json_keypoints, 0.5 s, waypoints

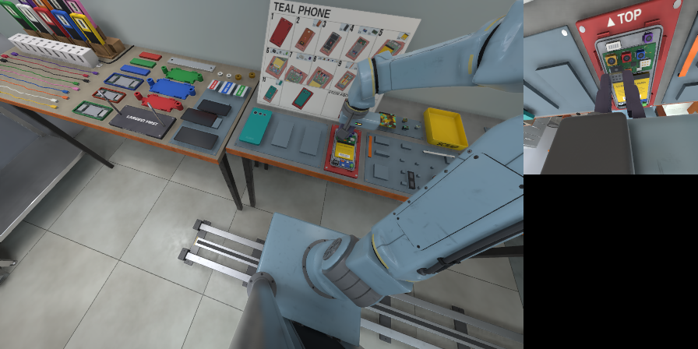R 451 75 861, 0 0 -100, 0 -100 0, 16. Base. Camera 0 204 1310, 44 14 -89, 31 -95 0
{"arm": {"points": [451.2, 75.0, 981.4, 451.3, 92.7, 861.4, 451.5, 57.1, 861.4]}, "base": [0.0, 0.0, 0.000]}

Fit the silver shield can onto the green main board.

{"arm": {"points": [450.7, 74.1, 971.7, 450.9, 84.1, 851.7, 450.9, 64.1, 851.7]}}
